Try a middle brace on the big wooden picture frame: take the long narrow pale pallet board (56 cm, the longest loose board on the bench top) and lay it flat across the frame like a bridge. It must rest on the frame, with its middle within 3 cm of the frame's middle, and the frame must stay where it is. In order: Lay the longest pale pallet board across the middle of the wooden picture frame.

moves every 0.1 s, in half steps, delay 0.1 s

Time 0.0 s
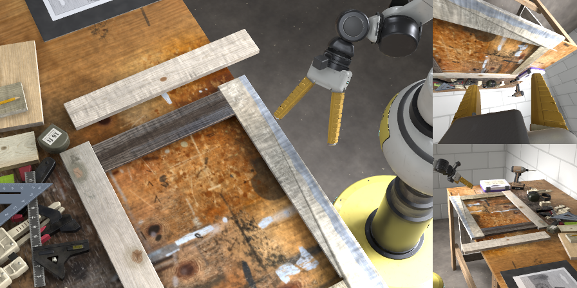C559 R553847464463566435586497448111e652734496

hold
R496502505502496504500
R487508514506490506500
R475514525510484510500
R463520538516476514500
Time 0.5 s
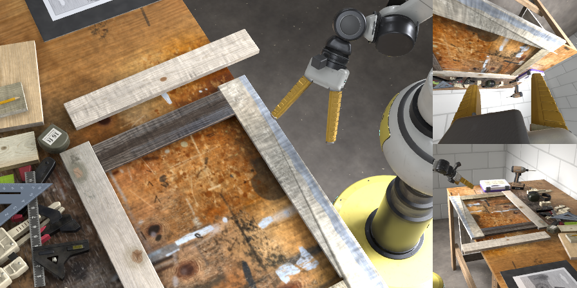C559 R552848466464566435588502453111e649734496

R459522542517472516500
R458522545518470517500
R458522545518470517500
R459520547520470516500
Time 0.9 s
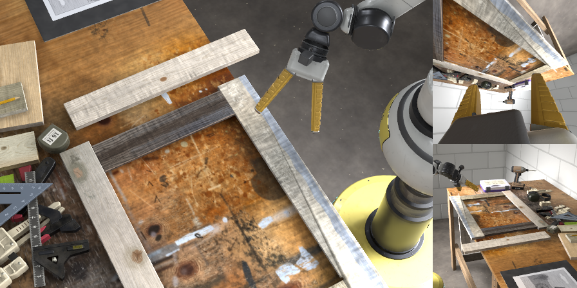C559 R543853475468570436595518473111e635735499

R459520547521470518500
R459520547519472519500
R458520545518472517500
R459520547518472517500
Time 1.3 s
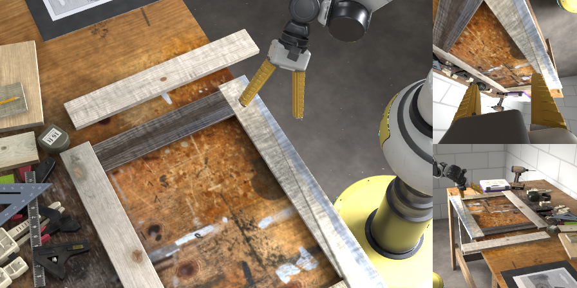C559 R534857485472575440594533498111e624737503

R457520548521470518500
R459520547521470518500
R461520546518472517500
R459520547518472517500
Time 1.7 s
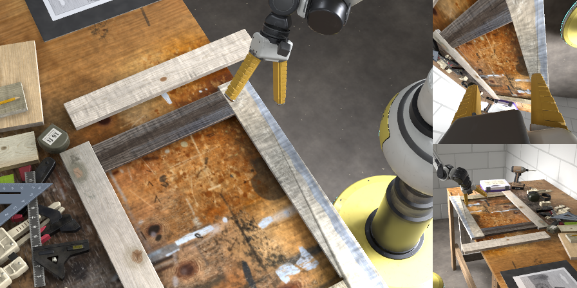C559 R526862495475580445587543524111e615740507

R457520548519472519500
R458520545519472519500
R461520546518472517500
R459518547518472517500
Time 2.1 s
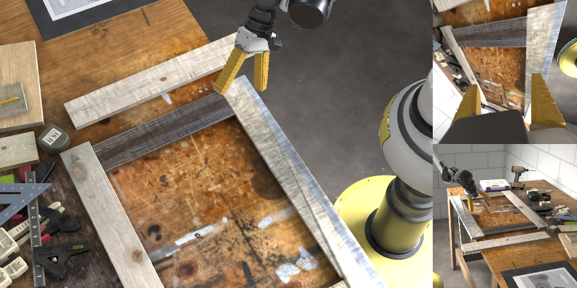C559 R517866505475583450573550547111e608744511

R458520545519470519500
R461520541519472519500
R460520544519472519500
R460520544518472517500
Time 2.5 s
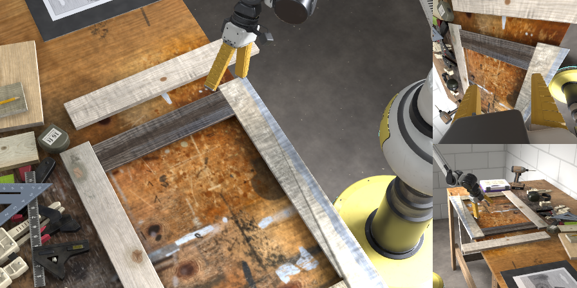C559 R508870515474586456553550568111e601748514

R461520541518472517500
R459520542519472519500
R461520541519472519500
R461522541521470518500
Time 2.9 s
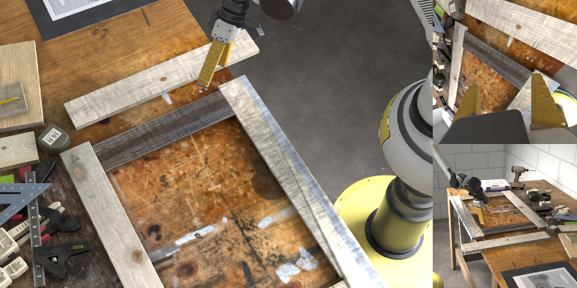C559 R500874524472588462530546584111e595752517

R462522539518472517500
R461524537519472519500
R461524537519470519500
R462524536519470519500
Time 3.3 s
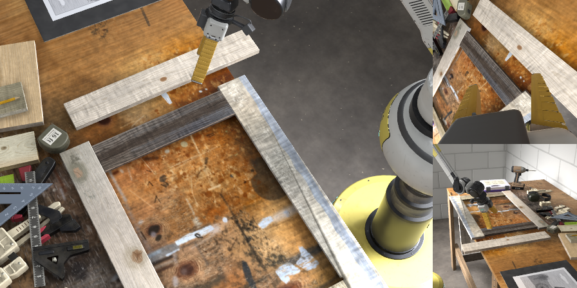C559 R491880533467589468505536593111e590757521

R461524534519472519500
R463524533519472519500
R464524530518472517500
R463528529518472517500
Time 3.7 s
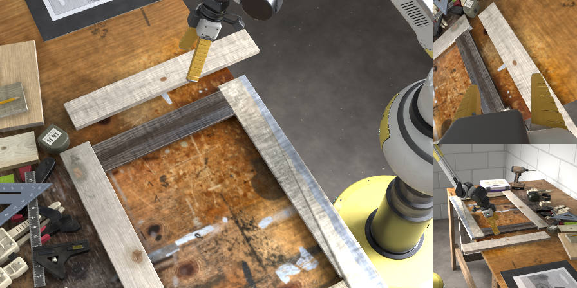C559 R483885540462588472480521596111e585763524

R462528527519472519500
R466526525519472519500
R472522519515476515500
R480516513510484510500
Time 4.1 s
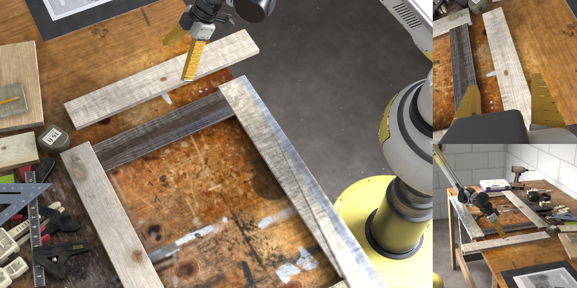C559 R476890546456586475458505591111e580769527

R489508508506492506500
hold
R498500501
hold
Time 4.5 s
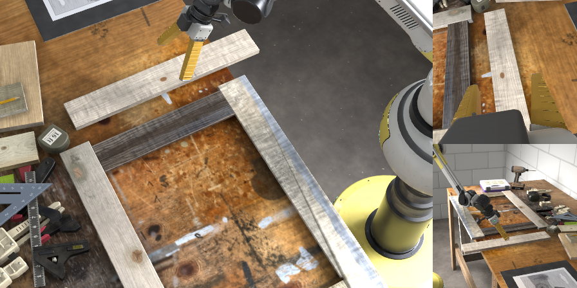C559 R474892547455586476453500588111e578772528

hold
R499508498
R494518497
R483532493
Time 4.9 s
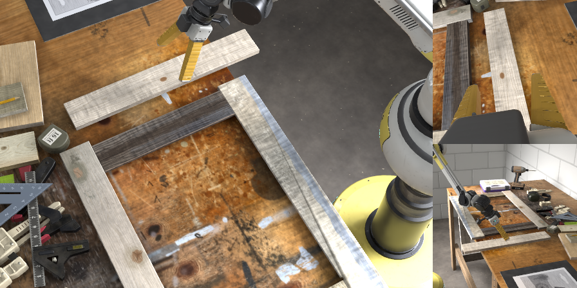C559 R473893547455586476453500588111e578773528

R476546490500498500500
R476548490
R481540490
R486528491
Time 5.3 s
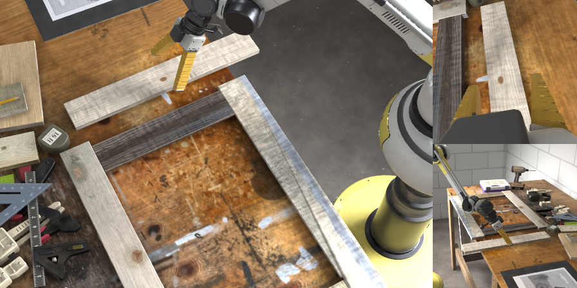C559 R469902545455586475453500588111e573780529

R490518494
R495508498
hold
hold
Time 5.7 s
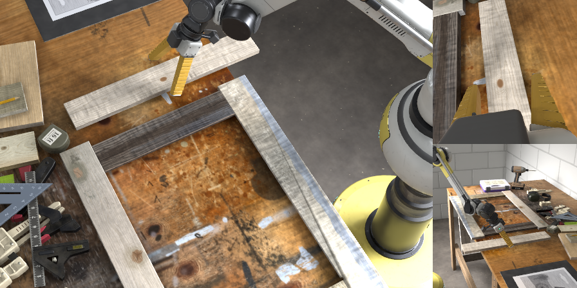C559 R467905544455586475453500588111e571784529

R500500500500500500460
R500500500500500500460
R500500500500500500460
hold
R500500500500500500460
R500500500500500500460
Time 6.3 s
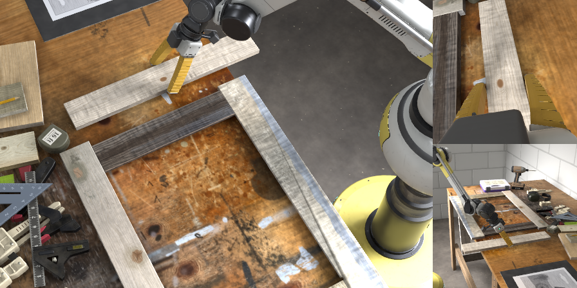C559 R467906544455586475453500588084e571784529

R500498500500500500490
R500500500500500500490
R500496500500500500490
R500486500
R500470500
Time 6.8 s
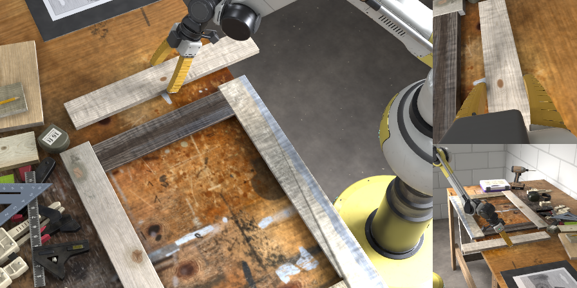C559 R467905544455586475453500588083e571784529

R502444499
R503426501
R503432501
R500454500
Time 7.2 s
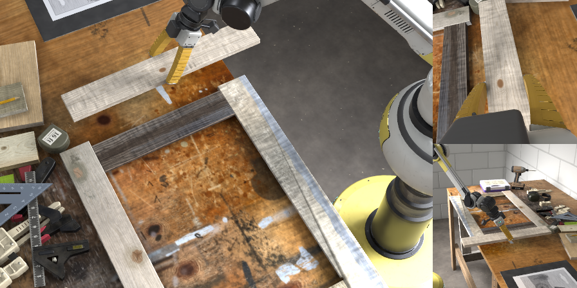C559 R467893544455586475452500588083e574777527

R500476500
R500492500
hold
hold
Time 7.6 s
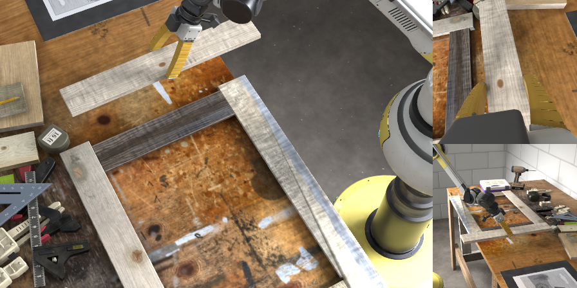C559 R467889544455586475453500588083e577773526

R507498483
R514498463
R524496435
R533498412
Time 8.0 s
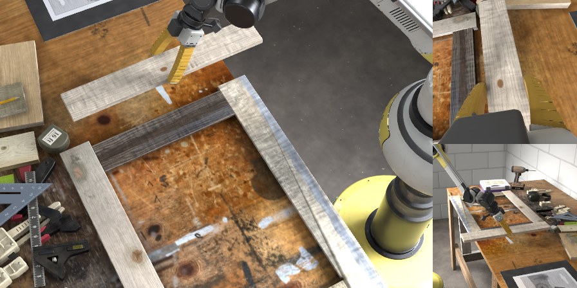C559 R469889539455586475453500588083e577772525

R538498396
R538498396
R538498396
R539498395
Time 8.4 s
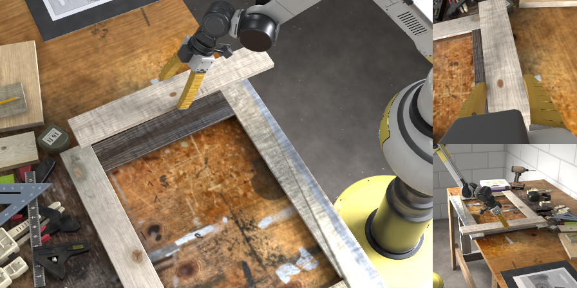C559 R476889517454586476453500588083e580765515

R539496393
R538498396
R538498396
R539498391
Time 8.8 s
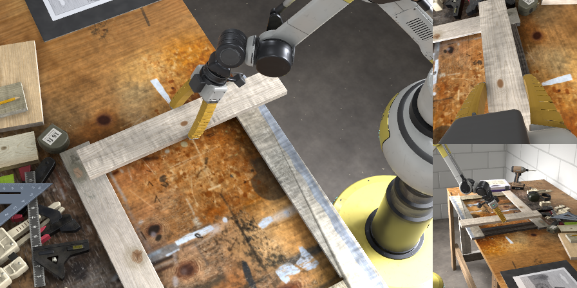C559 R484889495454586476453500588083e583760505

R539496393
R538498396
R539498395
R539498393
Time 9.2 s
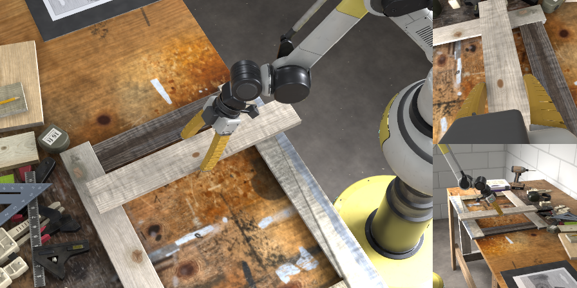C559 R492889472455586476453500588083e586757493

R538498396
R534500403
R534502410
R530504421
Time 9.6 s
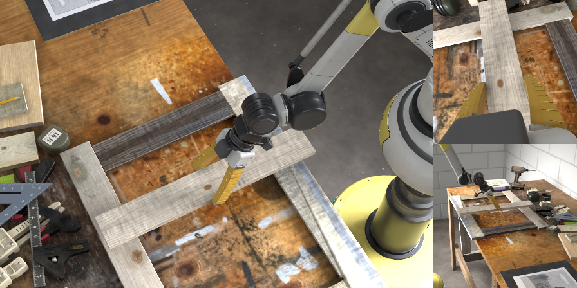C559 R499890450455586476453500588083e589756482

R528510429
R523518440500500500500
R515528456
R508534473
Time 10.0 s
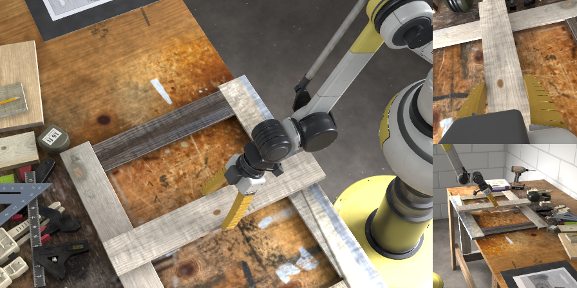C559 R505893435454586476454499589083e589757474

R505534488
R503528496
R503520501
R501512502
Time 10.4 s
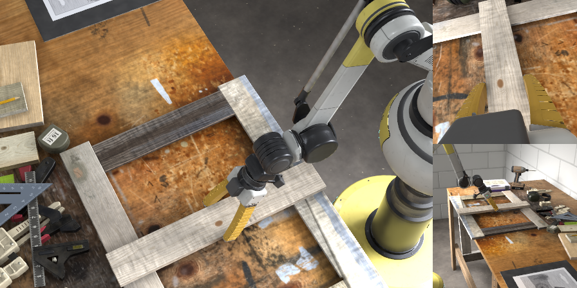C559 R505900433454586476453500588083e585763470

R501504502
hold
R500498500
hold
R500500500500500500526
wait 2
